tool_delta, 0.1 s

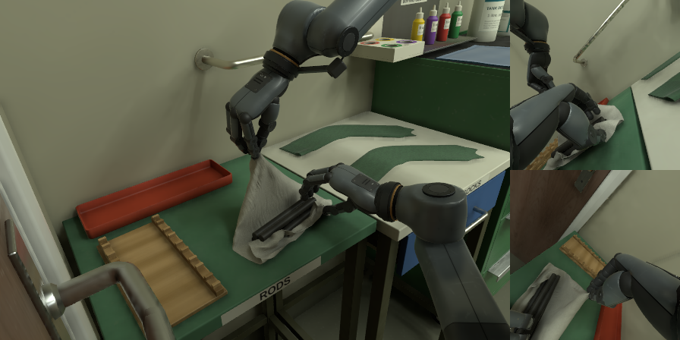R -18 269 569, -9 99 13, -83 0 -56, 0, tips 15 43 123, 24 50 125, 6 48 125, -13 48 121. L 107 391 582, -52 73 45, 55 69 -48, 30, tips 17 -24 123, 26 -70 125, 6 -70 125, -15 -70 121. Camera 425, -3 48 88, 100 7 0

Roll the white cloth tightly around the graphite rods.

R500500500t508535481i498477488m500489494r499500500 L499503500500500500488t500493499i499506499m500504499r501506500
